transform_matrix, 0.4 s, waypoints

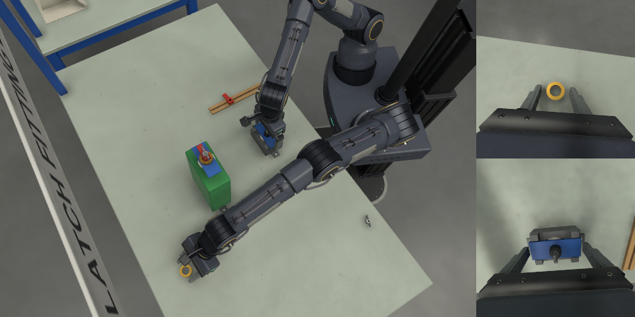R 440 136 55, -1 0 -100, 41 -91 0, 107. L 736 541 18, 51 26 -82, 46 -89 0, 56. Base. Camera 611 711 1158, -5 -41 -91, -99 11 1
right matrix: 0.911 0.412 -0.007 0.440 0.412 -0.911 -0.004 0.136 -0.008 0.001 -1.000 0.055; gripper: 0.107
left matrix: 0.728 0.460 0.509 0.736 0.377 -0.888 0.264 0.541 0.573 0.000 -0.819 0.018; gripper: 0.056
base: 0.000 0.000 0.000

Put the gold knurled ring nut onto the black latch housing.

right matrix: 0.911 0.412 -0.006 0.440 0.412 -0.911 -0.002 0.136 -0.006 -0.001 -1.000 0.056
left matrix: 0.729 0.459 0.508 0.736 0.377 -0.888 0.261 0.541 0.571 0.001 -0.821 0.018; gripper: 0.025
